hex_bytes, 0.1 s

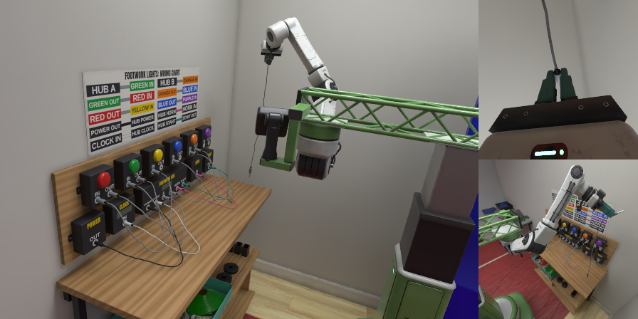R 148 37 1648, -4 50 86, -100 0 -4, 14. Base. Camera 753, 3 33 94, 100 -9 0

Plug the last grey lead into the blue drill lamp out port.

800800800800800800FEE800800800
